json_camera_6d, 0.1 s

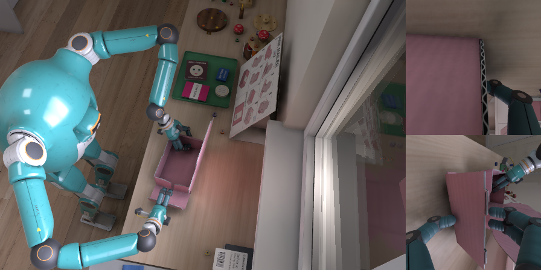R -135 243 1425, 23 -44 87, 17 -86 -48, 52, tips 0 -37 129, 12 32 131, -12 32 131. L -59 42 1604, 55 57 62, 28 -82 50, 4, tips 0 12 128, 12 -10 130, -12 -10 130. Base. Camera 2234, 3 -51 -86
{"right": {"position": [-0.135, 0.243, 1.425], "rotation": [-0.959, -0.259, 0.118, 0.173, -0.860, -0.481], "gripper": 0.052, "thumb": [0.000, -0.037, 0.129], "index": [0.012, 0.032, 0.131], "middle": [-0.012, 0.032, 0.131]}, "left": {"position": [-0.059, 0.042, 1.604], "rotation": [-0.790, 0.103, 0.604, 0.279, -0.817, 0.505], "gripper": 0.004, "thumb": [0.000, 0.012, 0.128], "index": [0.012, -0.010, 0.130], "middle": [-0.012, -0.010, 0.130]}, "base": [0.000, 0.000, 0.000]}

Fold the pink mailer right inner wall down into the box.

{"right": {"position": [-0.131, 0.237, 1.439], "rotation": [-0.958, -0.262, 0.114, 0.181, -0.867, -0.465], "gripper": 0.050, "thumb": [0.000, -0.034, 0.130], "index": [0.012, 0.032, 0.131], "middle": [-0.012, 0.032, 0.131]}, "left": {"position": [-0.058, 0.046, 1.615], "rotation": [-0.774, 0.117, 0.622, 0.278, -0.820, 0.500], "gripper": 0.000, "thumb": [0.000, 0.005, 0.125], "index": [0.012, -0.005, 0.127], "middle": [-0.012, -0.006, 0.127]}, "base": [0.000, 0.000, 0.000]}
